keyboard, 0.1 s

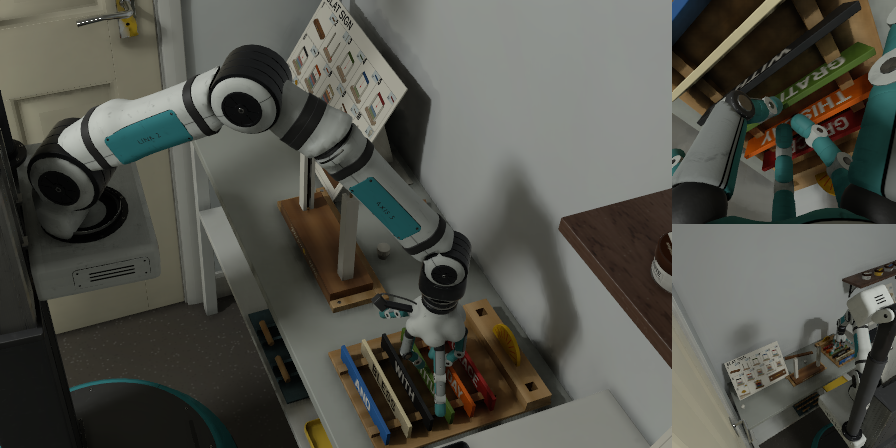R 215 1293 1030, 0 100 0, 93 0 37, 16, tips 0 -16 147, 113 -36 129, 9 13 146, -9 13 146, -113 -37 129. Base. Camera 1360, 3 69 73, 100 -4 0

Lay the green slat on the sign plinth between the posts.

> d1 f2 x1
